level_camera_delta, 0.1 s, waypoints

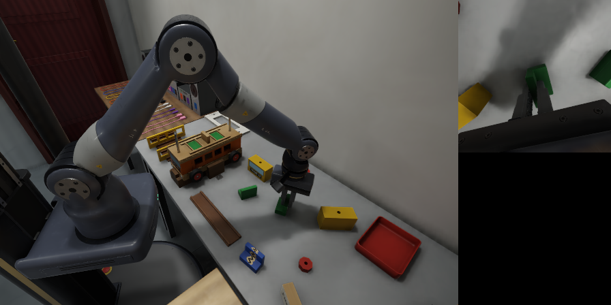R 170 551 452, 0 100 0, -91 0 41, 11. Base. Camera 594, -1 62 79, 100 2 0

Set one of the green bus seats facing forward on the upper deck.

R490470510500500500490 B500500500
